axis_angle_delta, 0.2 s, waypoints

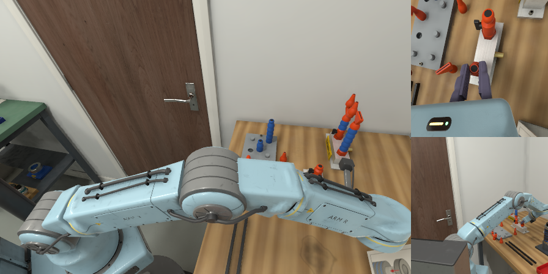R 660 -302 84, 38 63 -67, 86 -51 0, 18. Camera 263 -406 633, 35 64 -69, 81 -57 -12

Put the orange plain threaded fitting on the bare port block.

position: 0.5 -0.1 -0.3; rotation: -0.10 -0.54 -0.83 0.1; gripper: 0.0
